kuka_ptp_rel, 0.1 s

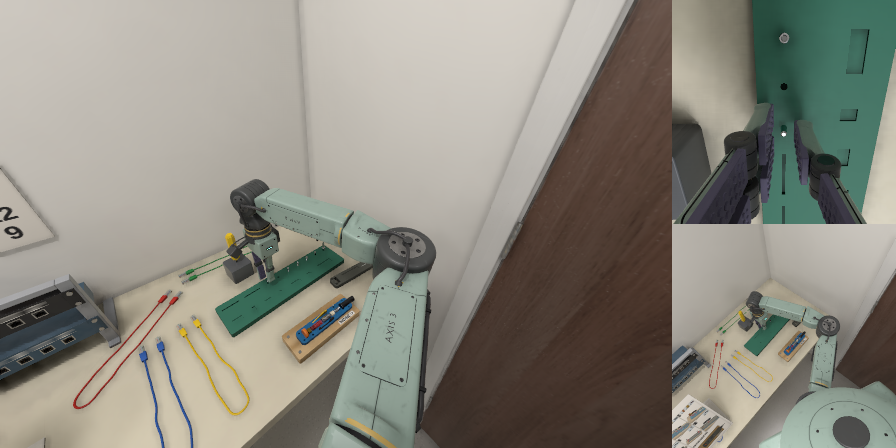R joints 45 95 -87 91 -85 93 -70, 778 8 50, 0 0 -100, -90 -44 0, 15. Torso joints 619. Base. Camera 240 -27 567, 79 -25 -57, -30 -95 0

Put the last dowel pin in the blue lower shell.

PTP_REL {A1 0.01, A2 -0.36, A3 -0.36, A4 0.09, A5 -0.36, A6 -0.35, A7 0.03}
